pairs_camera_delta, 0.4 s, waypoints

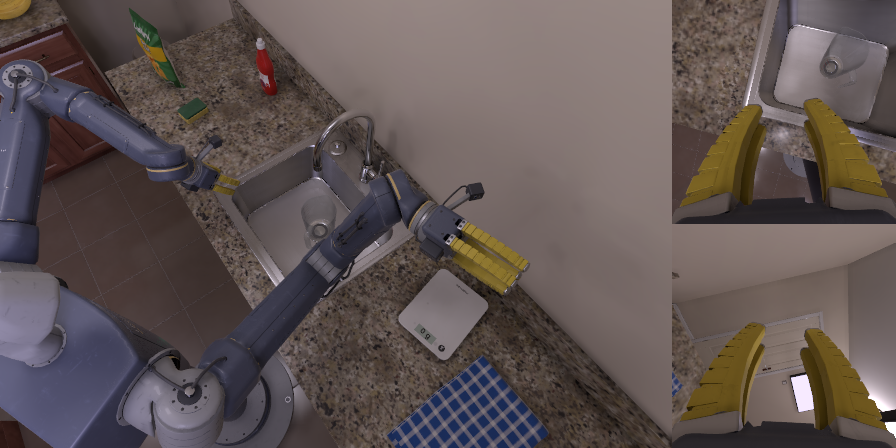R 274 85 591, 72 55 -41, -28 -31 -91, 49. L -320 -123 1102, 28 7 96, 83 49 -28, 52. Camera 2006, -1 -47 -88

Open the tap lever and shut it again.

R: position x=-15 y=-89 z=+16 rotation rx=-33.8 ry=+15.9 rz=+3.0 grip=-1 | L: position x=-51 y=-26 z=-16 rotation rx=-0.1 ry=+1.3 rz=+2.7 grip=-1
